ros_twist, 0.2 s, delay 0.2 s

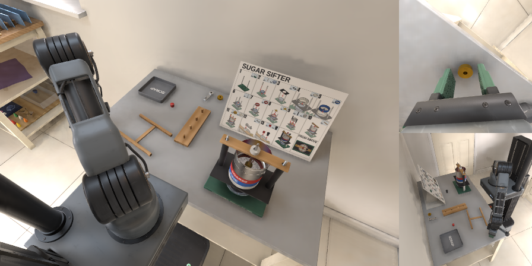R 338 420 28, 0 0 -100, 71 71 0, 48. Base. Camera -36 -217 741, 57 25 -78, 45 -89 5

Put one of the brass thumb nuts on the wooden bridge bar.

twist: {linear: {x: 0.000, y: 0.000, z: -0.001}, angular: {x: 0.00, y: 0.00, z: 0.00}}
gripper: {position: 0.008}
cmd_vel: {linear: {x: 0.000, y: 0.000}, angular: {z: 0.00}}
